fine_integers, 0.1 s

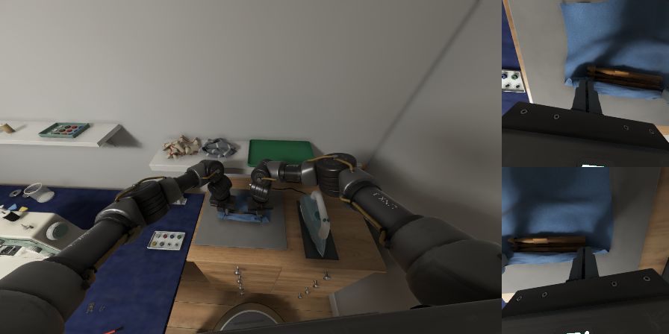R 532 -82 919, 4 0 -100, -1 -100 0, 2. L 558 76 920, 3 -1 -100, -28 -96 0, 2. Base. Head -5 45. Camera 131 -7 1644, 70 -6 -71, -9 -100 0
53200,-8245,91946,31408,-125,553,218,55770,7591,91999,31032,-4494,530,218,0,0,0,-874,7871

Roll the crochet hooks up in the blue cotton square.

53799,-8395,91727,31399,-125,686,298,56666,7414,91779,31036,-4482,675,301,-1,0,0,-869,7870
